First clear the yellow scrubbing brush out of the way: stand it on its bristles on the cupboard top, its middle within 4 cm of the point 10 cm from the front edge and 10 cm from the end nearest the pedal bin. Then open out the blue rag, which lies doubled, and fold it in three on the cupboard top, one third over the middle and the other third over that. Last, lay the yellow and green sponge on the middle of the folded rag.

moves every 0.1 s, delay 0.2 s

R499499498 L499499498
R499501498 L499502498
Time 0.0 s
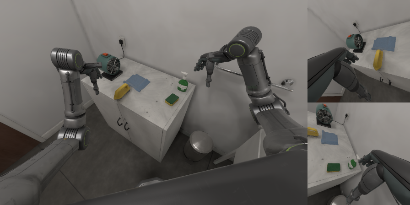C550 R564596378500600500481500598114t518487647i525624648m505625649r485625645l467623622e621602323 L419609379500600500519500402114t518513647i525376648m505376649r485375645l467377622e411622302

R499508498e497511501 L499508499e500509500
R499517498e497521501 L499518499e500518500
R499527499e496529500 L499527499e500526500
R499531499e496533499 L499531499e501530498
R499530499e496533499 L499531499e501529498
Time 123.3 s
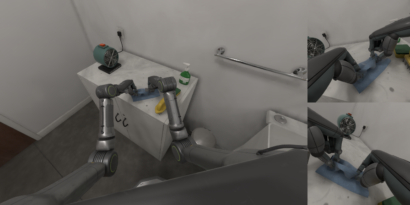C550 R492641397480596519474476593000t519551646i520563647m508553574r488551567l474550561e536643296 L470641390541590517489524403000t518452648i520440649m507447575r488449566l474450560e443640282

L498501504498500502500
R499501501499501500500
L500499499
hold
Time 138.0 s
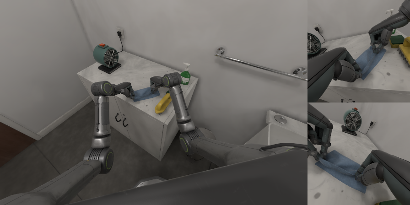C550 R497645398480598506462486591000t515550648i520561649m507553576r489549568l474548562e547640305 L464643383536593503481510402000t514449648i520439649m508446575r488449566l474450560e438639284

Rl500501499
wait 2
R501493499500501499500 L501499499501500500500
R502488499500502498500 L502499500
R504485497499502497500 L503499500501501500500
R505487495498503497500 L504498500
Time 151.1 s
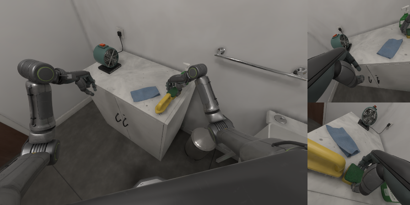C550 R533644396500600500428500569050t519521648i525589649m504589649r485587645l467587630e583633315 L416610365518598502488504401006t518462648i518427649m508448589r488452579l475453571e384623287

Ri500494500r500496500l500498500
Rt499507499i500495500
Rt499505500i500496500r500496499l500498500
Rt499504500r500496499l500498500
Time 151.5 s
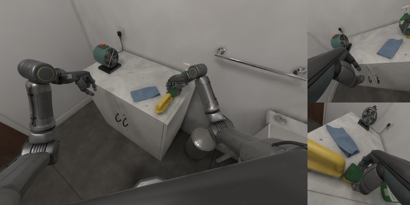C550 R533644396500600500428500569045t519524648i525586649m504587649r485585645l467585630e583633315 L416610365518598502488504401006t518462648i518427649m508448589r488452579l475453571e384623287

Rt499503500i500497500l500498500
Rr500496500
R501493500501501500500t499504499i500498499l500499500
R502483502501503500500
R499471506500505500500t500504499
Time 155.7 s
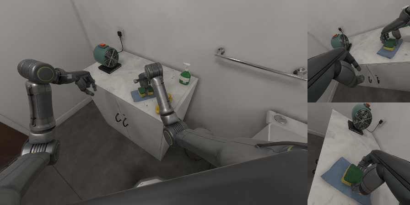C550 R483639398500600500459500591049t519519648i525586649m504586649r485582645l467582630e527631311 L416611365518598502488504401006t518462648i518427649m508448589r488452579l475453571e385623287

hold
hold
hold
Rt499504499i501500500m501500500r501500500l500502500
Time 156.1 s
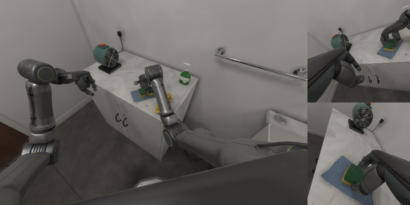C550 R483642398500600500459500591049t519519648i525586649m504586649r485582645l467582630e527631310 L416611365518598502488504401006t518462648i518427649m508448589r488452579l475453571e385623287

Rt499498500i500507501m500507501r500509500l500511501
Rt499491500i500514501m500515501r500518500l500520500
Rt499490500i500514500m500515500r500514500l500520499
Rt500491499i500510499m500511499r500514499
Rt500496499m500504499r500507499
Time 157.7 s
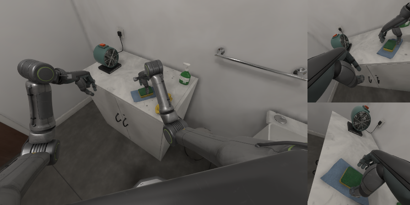C550 R483633398500600501459499591078t518508648i525603649m505604649r485604645l467606630e526629313 L416611365518598502488504401006t518462648i518427649m508448589r488452579l475453571e385623287

R536456493498499502500
R545463492498498503500
R552470490498498503500
R554472490498498504500
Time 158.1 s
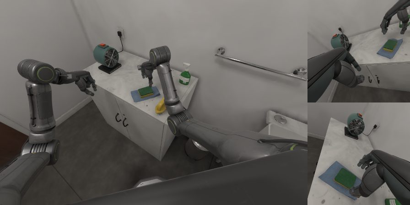C550 R490617397498600499458500591078t518508648i525603649m505604649r485604645l467606630e532624322 L416611365518598502488504401006t518462648i518427649m508448589r488452579l475453571e385623287

R555473490498498504500
R554474490498498503500
R551476490497498503500
R546479491
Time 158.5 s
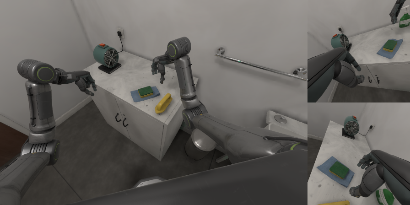C550 R507608394494600498456499590078t518508648i525603649m505604649r485604645l467606630e551621330 L416610365518598502488504401006t518462648i518427649m508448589r488452579l475453571e384623287

R536483493498499502500
R525488495
R514493496499500501500
R506497498499500501500
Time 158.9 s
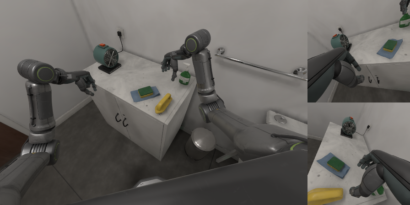C550 R521602391491600496455500589078t518508648i525603649m505604649r485604645l467606630e571616334 L416610365518598502488504401006t518462648i518427649m508448589r488452579l475453571e384623287

hold
hold
hold
hold
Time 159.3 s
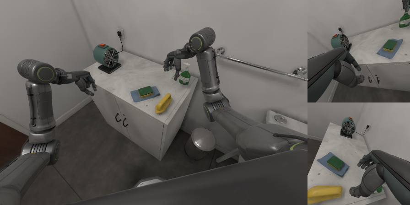C550 R523601391490599495454500589078t518508648i525603649m505604649r485604645l467606630e576614335 L416610365518598501488504401006t518462648i518427649m508448589r488452579l475453571e384623287

hold
hold
hold
R499499498
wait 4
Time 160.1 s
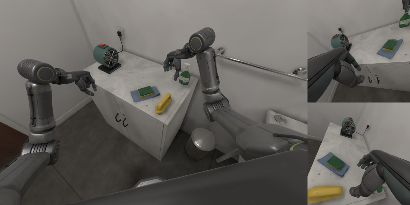C550 R523601391490599495455500589078t518508648i525603649m505604649r485604645l467606630e576614335 L416610365518598502488504401006t518462648i518427649m508448589r488452579l475453571e384623287

hold
hold
hold
hold
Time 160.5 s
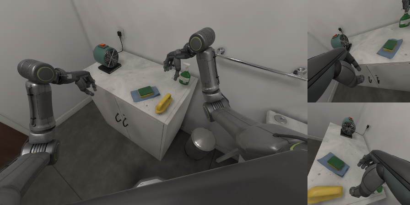C550 R523601391490599495455500589078t518508648i525603649m505604649r485604645l467606630e576614335 L416610365518598502488504401006t518462648i518427649m508448589r488452579l475453571e384623287

R501499499
hold
hold
hold
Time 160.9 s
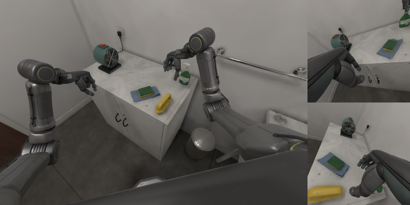C550 R523601391490599495455500589078t518508648i525603649m505604649r485604645l467606630e576614335 L416610365518598502488504401006t518462648i518427649m508448589r488452579l475453571e384623287

done
